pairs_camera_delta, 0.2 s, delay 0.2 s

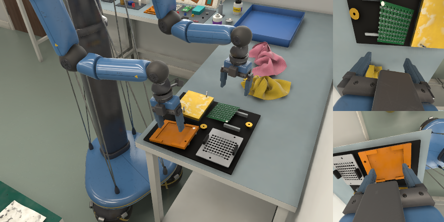R 16 52 1100, 20 80 56, -85 -14 51, 76. L 275 -94 1211, 5 76 65, -80 -36 48, 94. Base. Camera 822, -5 -76 -65

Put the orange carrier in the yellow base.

R: position x=+4 y=-1 z=+1 rotation rx=+0.1 ry=+1.0 rz=+0.1 | L: position x=-1 y=+1 z=+0 rotation rx=+0.1 ry=+0.0 rz=-0.2 | base forward=+0 left=+0 turn_left=+0.0
